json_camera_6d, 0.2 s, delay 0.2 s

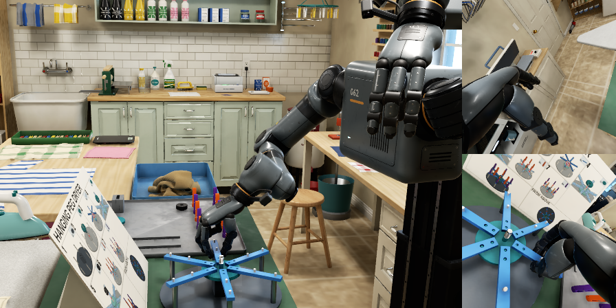R -35 233 1247, -3 97 22, -99 0 -13, 14, tips 17 31 123, 25 61 125, 6 61 124, -14 42 56. L 226 -50 730, -1 97 25, 47 -21 86, 96, tips 17 13 122, 29 -106 123, 6 -107 125, -18 -107 121. Base. Camera 605, 2 -97 -24
{"right": {"position": [-0.035, 0.233, 1.247], "rotation": [0.129, 0.226, -0.966, -0.991, 0.000, -0.133], "gripper": 0.014, "thumb": [0.017, 0.031, 0.123], "index": [0.025, 0.061, 0.125], "middle": [0.006, 0.061, 0.124], "ring": [-0.014, 0.042, 0.056]}, "left": {"position": [0.226, -0.050, 0.730], "rotation": [-0.883, -0.127, 0.451, 0.469, -0.211, 0.858], "gripper": 0.096, "thumb": [0.017, 0.013, 0.122], "index": [0.029, -0.106, 0.123], "middle": [0.006, -0.107, 0.125], "ring": [-0.018, -0.107, 0.121]}, "base": [0.000, 0.000, 0.000]}

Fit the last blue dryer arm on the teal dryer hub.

{"right": {"position": [-0.034, 0.225, 1.245], "rotation": [0.138, 0.225, -0.964, -0.990, 0.002, -0.141], "gripper": 0.031, "thumb": [0.017, 0.021, 0.123], "index": [0.026, 0.073, 0.125], "middle": [0.006, 0.072, 0.124], "ring": [-0.014, 0.041, 0.060]}, "left": {"position": [0.226, -0.050, 0.729], "rotation": [-0.883, -0.127, 0.451, 0.469, -0.211, 0.858], "gripper": 0.096, "thumb": [0.017, 0.013, 0.122], "index": [0.029, -0.106, 0.123], "middle": [0.006, -0.107, 0.125], "ring": [-0.018, -0.107, 0.121]}, "base": [0.000, 0.000, 0.000]}
